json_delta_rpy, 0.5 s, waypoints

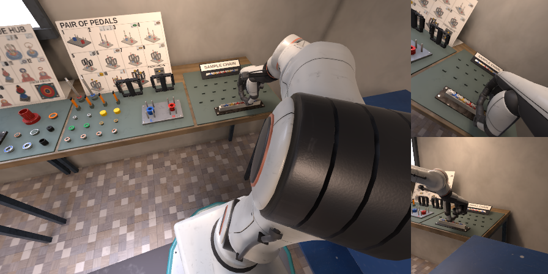R 491 -242 37, 4 5 -100, 99 -14 3, 0, tips 23 58 154, 27 73 156, 9 62 94, -14 59 83, -31 58 75. Base. Camera 11 109 510, 59 -21 -78, -36 -93 -1

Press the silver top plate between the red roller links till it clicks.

{"arm": {"position": {"x": 2.0, "y": 14.9, "z": -13.4}, "rotation": {"roll": 0.0, "pitch": 0.0, "yaw": -0.1}, "thumb": {"thumb_x": 1.1, "thumb_y": 0.6, "thumb_z": -1.0}, "index": {"index_x": -0.3, "index_y": -0.4, "index_z": -1.1}, "middle": {"middle_x": 0.0, "middle_y": 0.3, "middle_z": 1.2}, "ring": {"ring_x": 0.0, "ring_y": -0.3, "ring_z": 1.3}, "little": {"little_x": 0.6, "little_y": -0.9, "little_z": 1.6}}, "base": {"forward": -0.1, "left": 0.0, "turn_left": 0.0}}
